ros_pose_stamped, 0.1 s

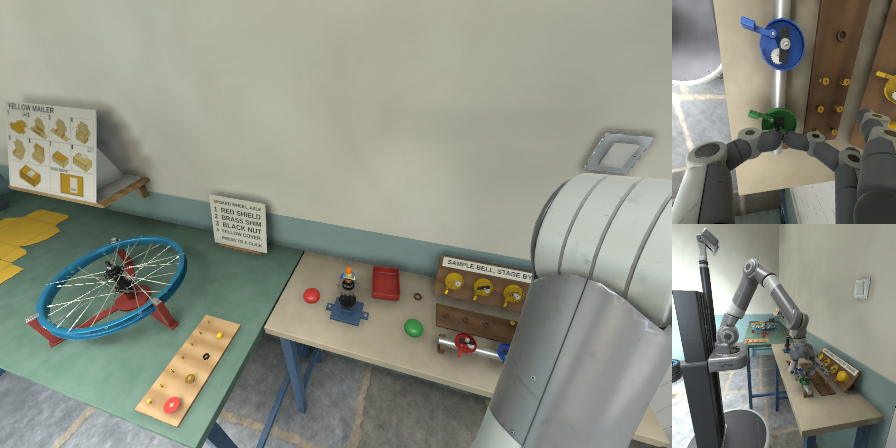R 439 -290 78, 19 -1 -98, 98 -6 19, 3, tips 0 -16 158, 30 101 173, 0 11 160, -30 100 174. Base. Camera 24 175 735, 76 17 -62, 22 -98 0
pose: {position: {x: 0.4387, y: -0.2901, z: 0.0775}, orientation: {x: 0.725, y: 0.682, z: 0.066, w: 0.069}}
gripper: {position: 0.0031}
thumb: {thumb_x: 0.0000, thumb_y: -0.0155, thumb_z: 0.1576}
index: {index_x: 0.0303, index_y: 0.1012, index_z: 0.1732}
middle: {middle_x: 0.0000, middle_y: 0.0108, middle_z: 0.1601}
ring: {ring_x: -0.0303, ring_y: 0.1000, ring_z: 0.1740}
base: {forward: 0.0000, left: 0.0000, turn_left: 0.000}

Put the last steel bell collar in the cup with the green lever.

pose: {position: {x: 0.4395, y: -0.2889, z: 0.0774}, orientation: {x: 0.725, y: 0.682, z: 0.066, w: 0.069}}
gripper: {position: 0.0000}
thumb: {thumb_x: 0.0000, thumb_y: -0.0131, thumb_z: 0.1563}
index: {index_x: 0.0303, index_y: 0.1009, index_z: 0.1734}
middle: {middle_x: 0.0000, middle_y: 0.0065, middle_z: 0.1580}
ring: {ring_x: -0.0303, ring_y: 0.0997, ring_z: 0.1742}
